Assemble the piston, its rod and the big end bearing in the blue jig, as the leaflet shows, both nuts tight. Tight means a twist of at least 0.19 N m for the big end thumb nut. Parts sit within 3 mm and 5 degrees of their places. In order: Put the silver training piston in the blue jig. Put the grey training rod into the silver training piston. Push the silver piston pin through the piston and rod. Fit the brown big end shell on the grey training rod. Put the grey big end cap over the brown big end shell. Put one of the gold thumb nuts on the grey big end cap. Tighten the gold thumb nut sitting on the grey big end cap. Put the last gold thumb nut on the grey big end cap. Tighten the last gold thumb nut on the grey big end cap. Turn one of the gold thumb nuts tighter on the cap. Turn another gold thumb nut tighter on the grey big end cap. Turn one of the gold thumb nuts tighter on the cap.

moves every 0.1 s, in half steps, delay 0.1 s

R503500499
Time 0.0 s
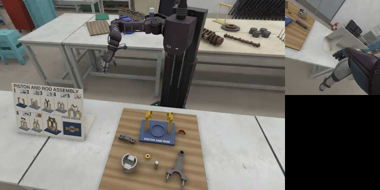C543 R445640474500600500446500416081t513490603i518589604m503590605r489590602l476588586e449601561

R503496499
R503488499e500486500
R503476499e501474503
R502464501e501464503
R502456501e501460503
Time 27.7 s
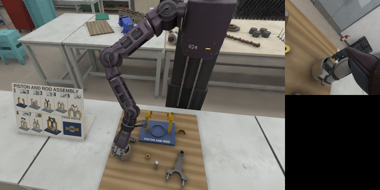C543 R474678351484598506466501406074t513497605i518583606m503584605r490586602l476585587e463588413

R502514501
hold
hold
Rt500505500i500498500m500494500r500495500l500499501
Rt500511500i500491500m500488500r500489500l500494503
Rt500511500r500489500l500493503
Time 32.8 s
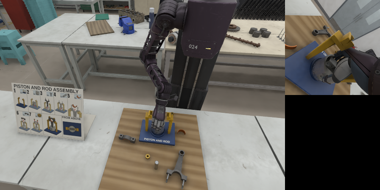C543 R520674386485599502490500401059t514505605i518577606m503577605r490574602l476575592e506616470

hold
hold
hold
hold
hold
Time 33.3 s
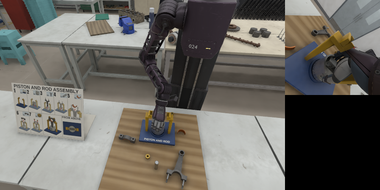C543 R520674385485599502490500401059t514505605i518577606m503577605r490574602l476575592e505616469

R501498498
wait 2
R501500498
R502504496t499532495m500487499
R502510496499502497500
R502514496
R501514498t499533494m501486498
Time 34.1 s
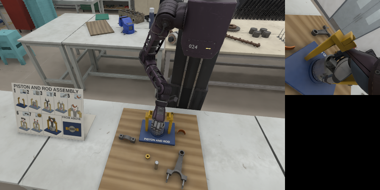C543 R520675385485599502489500401059t513505605i518577606m503577605r490574602l476575592e505616469

R500510500t500536493i499484500
Rm500486498
Rt501537492
Ri499483500
Rt500528496i500487500m500489499r501497500
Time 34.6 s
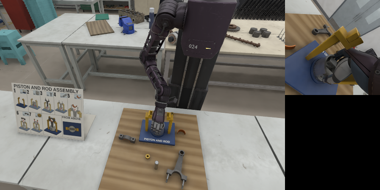C543 R520677385486599501489500401059t512505605i517577606m503577605r489574603l476575592e506616468

R501500498t500510500i500496500m500496500r500499500
Rt500499500i500501500m500501500r500501500l500501500
Rt500497500i500503501m500503500r500503500l500503499
Rt500496500m500505500r500505500l500505498
Rt500492500i500506499m500506500r500509500l500507497
Ri500503499m500504500l500507497
Rt500496500i500502499
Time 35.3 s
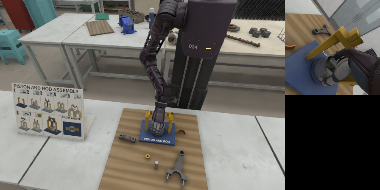C543 R520677385486599501489500401073t513497605i518582606m503583605r489581603l477579590e506616468

R503496499i500502499
R503474499t500501500i500505498
R503452508i500506498
R508460545i500504498
R513480583
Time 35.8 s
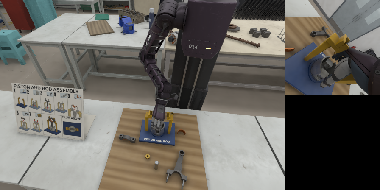C543 R520671386486599501489500401075t513496605i517582606m503584605r489584603l476584588e505615470

R515492599
R515496594e505442577
R513498574e503452556
R509500552
R506500527
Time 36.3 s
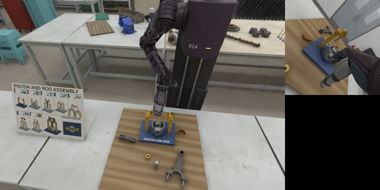C543 R523669410486599501489500401075t513495605i517581607m503584605r489584603l476584588e506602489

hold
hold
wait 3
R500500496
hold
hold
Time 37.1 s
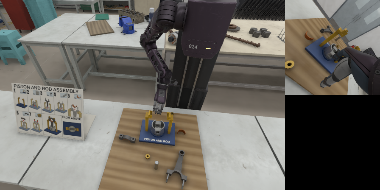C543 R523669412486599501489500401075t513495605i517581607m503584605r489584603l476584588e506600491

hold
R511492514
R523484532
R531480543
R531478544
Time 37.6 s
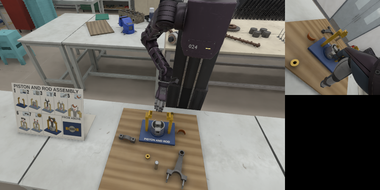C543 R527666418486599501489500401075t513495605i517581607m503584605r489584603l476584588e510595496

R527480538
R521486527
R512492512
hold
R501500498
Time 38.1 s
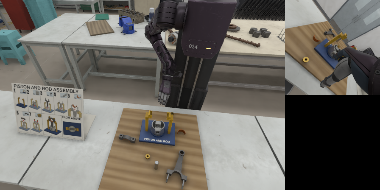C543 R531663424486599501489500401075t513495605i517581607m503584605r489584603l476584588e514589501

hold
hold
R501510498e494510499
R501526498e494524499
R502540496e498538499
R502550496e503544499
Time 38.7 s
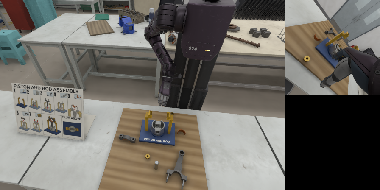C543 R531666424486599501489500401075t513495605i517581607m503584605r489584603l476584588e513592501

R501548498e503544499
R501544498e500542500
R501542498e500542500
R502542496e500542500
R501532498e497536501
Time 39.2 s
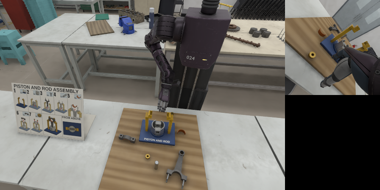C543 R531679424486599501489500401075t513495605i517581607m503584605r489584603l476584588e514604501

R501518498e496526505
Re497510503
hold
hold
hold
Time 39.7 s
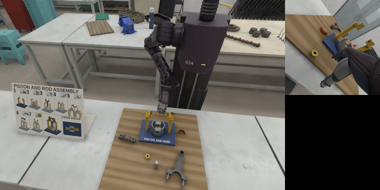C543 R531682424486599501489500401075t513495605i517581607m503584605r489584603l476584588e513609501

hold
Rt500499500
Rt500498500i501505499m501501500r500493500l500497501
Rt500496499i502507498m501503500r501465490l502477504
Rt500496499i502507498m502505500r502452470l505455492
Rt500496499m501505500r502462457l506454469
Rm501503500l504473461
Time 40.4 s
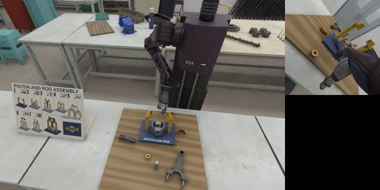C543 R531682424486599501489500401081t513491604i519587605m505588605r490541583l479547587e513609501

Rl501494473
Rl500501488
R503500497t500502501i500498501m500498500r500501496l500501495
R514498482494494499500t500511501i500488501m500488500
R528496462484484502500t500512501
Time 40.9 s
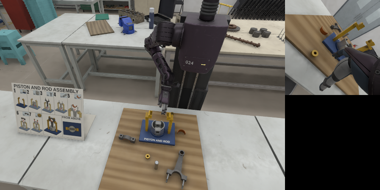C543 R532682424486599501489499401081t513491604i519587605m505588605r491533557l482532551e513609501

R543492438478474501500t500511501i501489500m500489500
R554488423476468500500t500506499i501491499m500490499
R560482411476464500500t500505499i500496500m500495500
R560478404480464500500t500501499i500496500m500495500
R556478400487462501500t500504500
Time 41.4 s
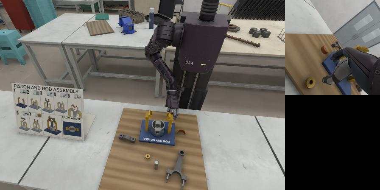C543 R545679405488597477516479403054t513505605i520571605m505572605r491534556l482532550e514619494

R549476395491462500500t500501500i500499500m500499500
R540476391497462503500t500510500i500495500m500495499r500500499l500500499
R535478388501460503500t500501500i500499500m500499500l501500500e444560346
R523482385507458503500t500501500i500501500r501500500e436540329
R509486383512456503500i500502500r500500501l500500501e437516323
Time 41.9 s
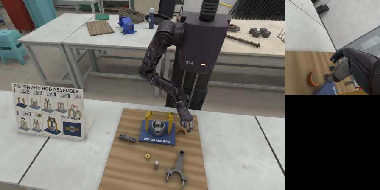C543 R557673374496596471552477418046t513510605i520568605m505568605r492534555l482532550e501640454

R494492381514454502500m500501500
R482498384516456503500m500501500
R469504394519458502500
R458512402519460502500
R449518414517462501500
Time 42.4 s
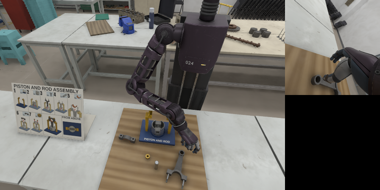C543 R553673347502599483579488439047t513509605i520569605m505569605r492534556l482532550e488634419

R447524428512466499500
R456528447505472498500
R469530466497476497500
R485522485495484496500
hold
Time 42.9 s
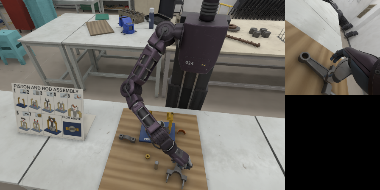C543 R542680333507599490592490462047t513509605i520569605m505570605r492534556l482532550e484623399

hold
hold
R502500501
R502504501t500502500i500499500m500499500r500500499
R501514503t500507499i500496499m500496499l501500499
R501524503501502503500t500502500i500499500m500499500l501500500
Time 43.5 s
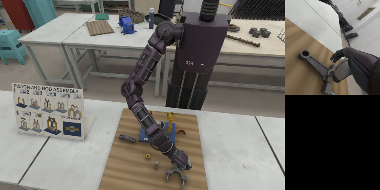C543 R541681332507599489592489463047t513510605i520569605m505569605r492534556l482532550e485623399

R499528502m500499500
R502526501i500501500
R502524501
R502520501t500499500
R502510501
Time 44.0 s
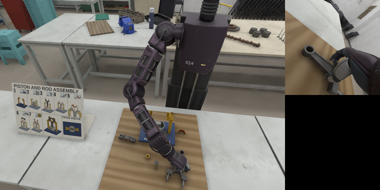C543 R541688333506599490592490463043t513512605i520568605m505567605r492534555l482532550e488625399

hold
Rt500503500i500497500m500498500
Rt500505500i500495500m500495500
Rt500505500
Rt500505500i500495500m500495500
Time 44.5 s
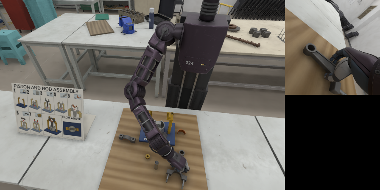C543 R541689333506599490592490462036t513515605i520564605m505563605r492534555l482532550e489626399

Rt500504500i500496500m500495500
Rt500504500i500496500m500495500
Rt500505500i500496500m500501500
Rt500500499i500496500m500501500
Rt500502499i499500500m500498499
Rt501513497i499495499m500493498r500500499l500501499
Rt502523494i499491498m500488497r500500497l500500498
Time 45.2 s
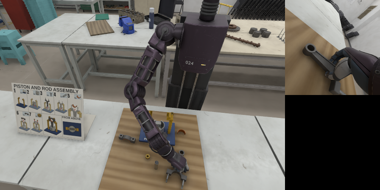C543 R541689333506599490592490462029t513519604i520559605m505560605r492534555l482532550e489626399

Rt503528491i499487497m500487496
Rt502526491l501500498
R502492501t502526491i498487496m499486495r500500498l501500498
R502484501r500500498
R503474499r500500498l500500498
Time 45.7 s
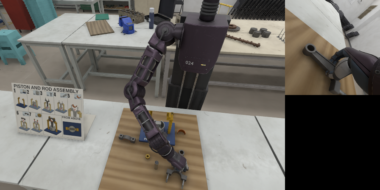C543 R541688333506599490592490463025t513521605i519558605m505559605r492534552l483533547e488625399

R502468501
R504472502t502527490r500500498l500500498
R504484502
hold
Rr500501498l500501499
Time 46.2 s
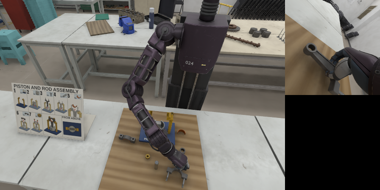C543 R541684333506599490592490462025t513521605i519558605m505559605r492533549l482533545e486624399

hold
hold
hold
R505494504
hold
hold
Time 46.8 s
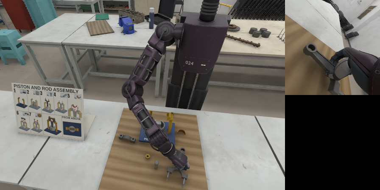C543 R541684333506599490592490462025t513521605i519558605m505559605r492534548l482534544e486624400

hold
R487472501493496501500
R473444501485492504500
R461420504474488508500
R455410513464484512500
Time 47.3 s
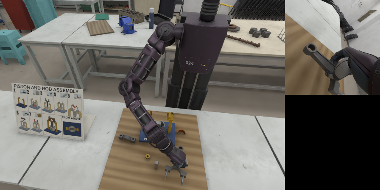C543 R537676333505598483594489467025t513521605i519558605m505559605r492534548l482534544e482622401

R454406525454480514500
R457410538447480516500
R462420551443480514500
R467428560441480513500
R474442572442480511500
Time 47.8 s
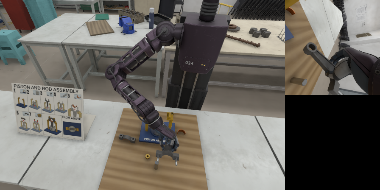C543 R524653340500580441599492488025t513521605i519558605m505559605r492534548l482534544e464612418

R478454582440482511500
R483466591439486508500
R489474598441488504500
R497484599446492502500t500526490i499487496r500501499l500501499
R501494595449494501500e509476583
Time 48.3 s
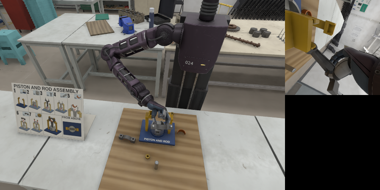C543 R519642365506534406600498505025t514521605i520558605m505559605r492535547l482534543e456598452

R504506598451498502500e509478563
R506512604452502500500e515490550
R510520605452506498500e523510547
R514528605453510497500t498526491r499501500e534532546
R516534592452514500500
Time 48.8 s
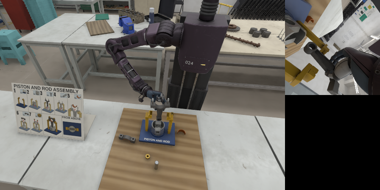C543 R520644393503489401600500503025t514521604i520558605m505559605r492535547l482535543e461599466

R516538571453516503500
R512534523465514504500
R503524469481508503500
R497516439
R495512438
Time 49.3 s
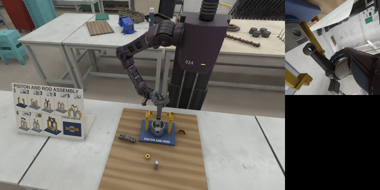C543 R521651398495463407600502494025t513521605i520558605m505559605r491536547l482535543e471611471

R497506462
R500500485
hold
hold
R501500498
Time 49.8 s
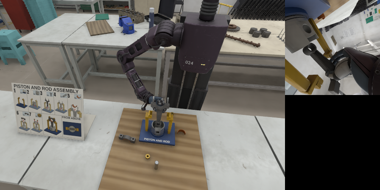C543 R520652391495464407600502494025t513521605i520557605m505559605r491536547l482535543e472614468

R503504499
R503508499
R504510500500502500500
R504508500i499488497
R504508502
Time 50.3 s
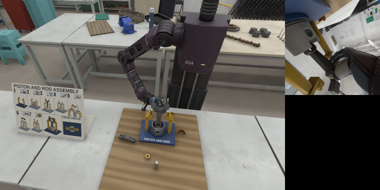C543 R521654392494464407600502493025t513521605i520557605m505559605r491536547l482535543e473616468

R503506503503500499500
R502504501505500498500
R500502496509500500500
R500500491511500500500
R499500488513500501500
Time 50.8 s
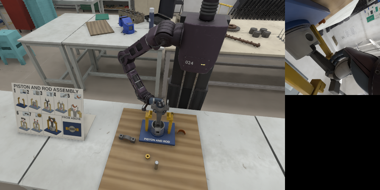C543 R521656392494468405600502493025t513521605i521557605m506559605r491536547l482535543e473616468

R499500487513500501500
R499498487513500501500
R499498488514502502500
R499498488513502501500
R500498489513500501500
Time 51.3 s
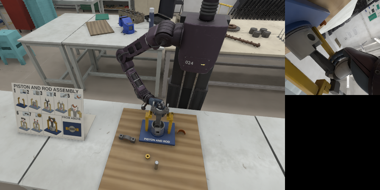C543 R520657389493480402600504492025t513521605i521557605m506559605r491536547l482535543e471613468

R500496489511500500500
R500496489512500499500
R501498492
hold
Rt501526490
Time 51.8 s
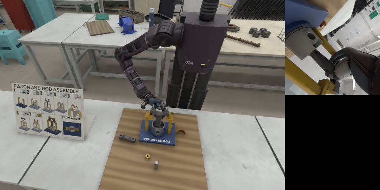C543 R519657386493489401600504493025t513521605i521557605m506559605r491536547l482535543e469611468

hold
hold
hold
R501498498
R500498496
hold
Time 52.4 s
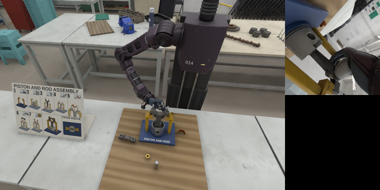C543 R519657386493488401600504493025t513521604i521558605m506559605r491536547l482535543e469611468

hold
hold
R503500499
R504500500501498498500
R504500500500498496500
R503502499
